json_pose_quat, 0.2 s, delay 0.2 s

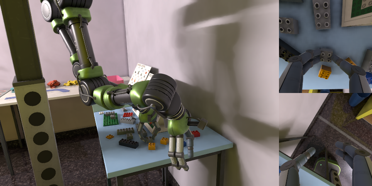R 248 -652 142, 7 -19 -98, -90 -43 2, 52, tips 0 -35 145, 12 34 146, -12 34 146. L 345 -285 25, -2 0 -100, 93 -37 -2, 25, tips 0 22 144, 12 -20 146, -12 -20 146. Base. Camera -111 -1032 492, 47 84 -26, 86 -50 -6
{"right": {"position": [0.248, -0.652, 0.142], "rotation": [0.061, 0.841, -0.531, 0.082], "gripper": 0.052, "thumb": [0.000, -0.035, 0.145], "index": [0.012, 0.034, 0.146], "middle": [-0.012, 0.034, 0.146]}, "left": {"position": [0.345, -0.285, 0.025], "rotation": [0.005, -0.829, -0.559, 0.006], "gripper": 0.025, "thumb": [0.000, 0.022, 0.144], "index": [0.012, -0.020, 0.146], "middle": [-0.012, -0.020, 0.146]}, "base": [0.000, 0.000, 0.000]}

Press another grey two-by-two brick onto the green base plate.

{"right": {"position": [0.249, -0.653, 0.142], "index": [0.012, 0.034, 0.147]}, "left": {"position": [0.345, -0.285, 0.051], "rotation": [0.006, -0.826, -0.563, 0.006], "gripper": 0.011, "thumb": [0.000, -0.001, 0.134], "index": [0.012, -0.001, 0.139], "middle": [-0.012, -0.001, 0.139]}}
